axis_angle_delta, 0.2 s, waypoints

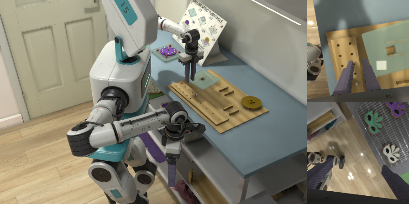R 323 -392 197, 0 0 -100, 0 -100 0, 128. L 305 371 76, 0 0 -100, 74 67 0, 23. Base. Camera 428 -1289 1194, -15 78 -61, 98 18 -2

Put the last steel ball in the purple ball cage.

right position: 0.0 0.0 0.0; rotation: 0.90 0.38 -0.23 0.1
left position: 2.7 -4.3 -0.2; rotation: -0.01 -0.14 0.99 1.5
